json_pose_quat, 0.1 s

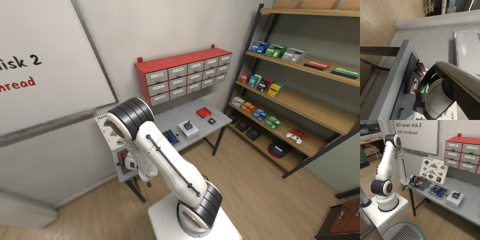R 558 141 51, 67 -38 -63, 49 87 -1, 0, tips 25 51 155, 26 79 157, 9 64 89, -14 60 80, -31 60 72. Base. Camera 11 115 880, 61 -38 -70, -52 -85 0
{"arm": {"position": [0.558, 0.141, 0.051], "rotation": [0.413, 0.225, 0.875, -0.113], "gripper": 0.000, "thumb": [0.025, 0.051, 0.155], "index": [0.026, 0.079, 0.157], "middle": [0.009, 0.064, 0.089], "ring": [-0.014, 0.060, 0.080], "little": [-0.031, 0.060, 0.072]}, "base": [0.000, 0.000, 0.000]}

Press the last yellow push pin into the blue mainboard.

{"arm": {"position": [0.559, 0.141, 0.051], "thumb": [0.025, 0.057, 0.153], "index": [0.027, 0.074, 0.155]}}
